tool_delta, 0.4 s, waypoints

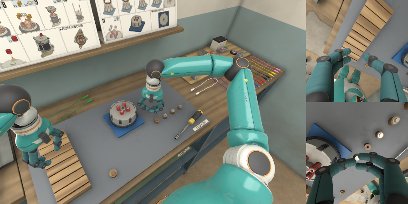R 42 591 500, 0 100 -1, 99 -1 -12, 1, tips 0 -11 129, 12 11 131, -12 4 128. L -271 507 232, 0 100 0, 39 0 92, 30, tips 0 24 145, 12 -23 147, -12 -23 147. Base. Camera 692, 7 73 68, 100 -9 0

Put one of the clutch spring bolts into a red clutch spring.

R500420453500500500499t500505497i500491495m500500500 L500500500500500500499t500500500i500501500
